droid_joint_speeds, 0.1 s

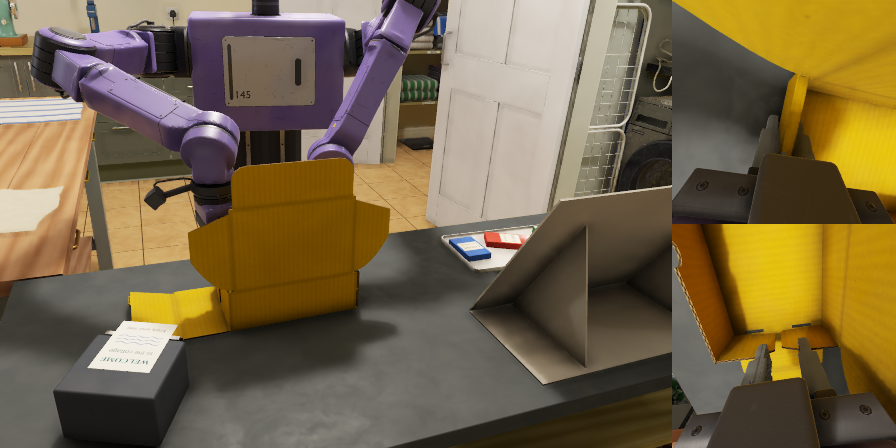R joints 97 29 70 83 -59 -85 -26, 566 -123 75, 6 1 -100, 97 23 6, 34. L joints 120 2 30 98 -77 -39 110, 542 86 22, 37 7 -93, 19 -98 1, 15. Torso joints 791. Base. Camera 1360 -107 521, -89 19 -42, 20 98 3

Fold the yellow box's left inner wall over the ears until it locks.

[0.00, 0.00, 0.00, 0.01, 0.00, 0.00, 0.00, 0.62, 0.00, 0.00, 0.00, 0.01, 0.00, 0.00, 0.01, 1.00, 0.000, 0.000, 0.000, 0.00]
